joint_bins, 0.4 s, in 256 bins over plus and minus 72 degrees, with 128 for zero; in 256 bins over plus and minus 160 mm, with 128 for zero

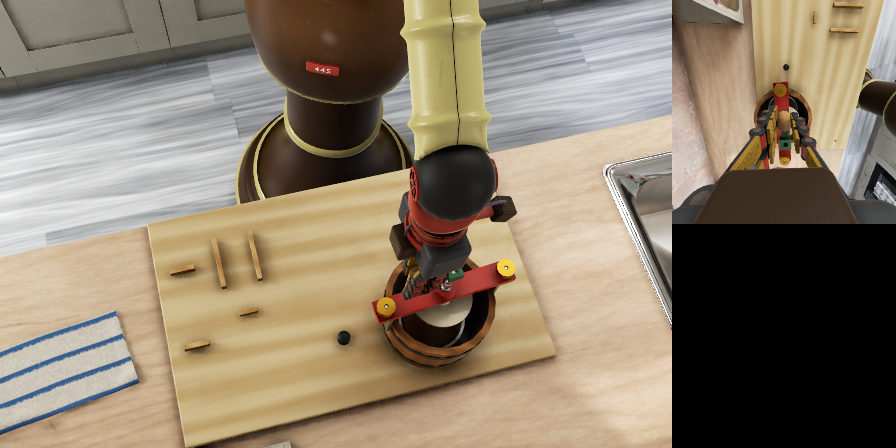R joints -18 24 25 74 0 57 79, 660 210 1190, -1 0 -100, -88 -48 1, 20. Torso joints 410. Base. Camera 1034 135 2141, -41 -4 -91, -18 98 4

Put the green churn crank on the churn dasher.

128 129 128 127 128 127 128 1 128 128 128 128
